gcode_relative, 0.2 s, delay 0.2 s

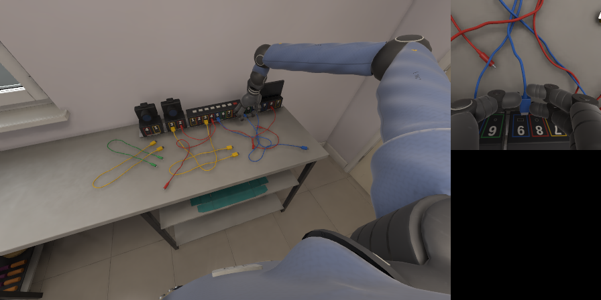R 863 -401 63, 14 11 -98, -5 99 10, 9, tips 0 -18 158, 15 9 160, -15 17 160. Base. Head -19 49. Camera 131 -33 711, 62 -21 -76, -32 -95 0

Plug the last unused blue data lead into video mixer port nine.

G91 G1 X8.2 Y0.9 Z-5.8 A0.0 B0.0 C0.0 S0.0
